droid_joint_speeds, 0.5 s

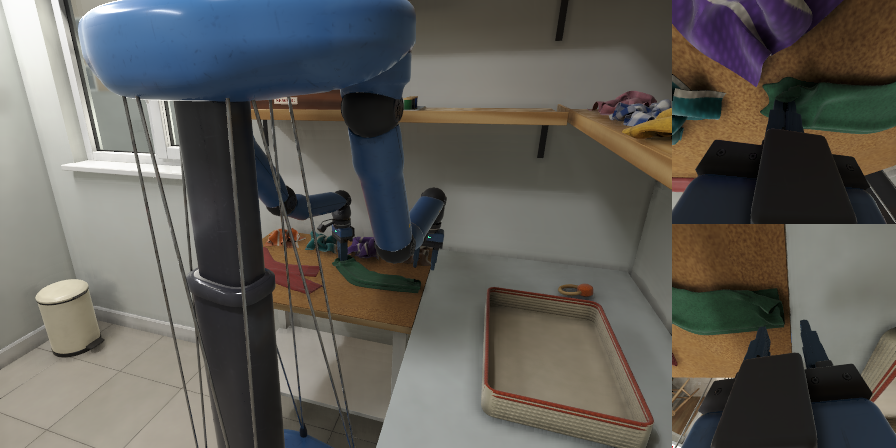R joints -2 18 84 4 -103 -15, 539 -185 871, -2 7 -100, 30 -95 -7, 45. L joints -6 29 53 3 -85 -32, 589 154 802, -4 -5 -100, -61 -79 6, 5. Torso joints 737. Base. Camera -632 -570 1460, 80 49 -35, 52 -85 -2

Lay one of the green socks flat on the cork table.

[0.00, 0.00, -0.01, 0.00, 0.00, 0.00, 0.52, -0.08, -0.12, 0.40, -0.03, -0.25, 0.13, 0.99, 0.000, 0.000, 0.000, 0.000]
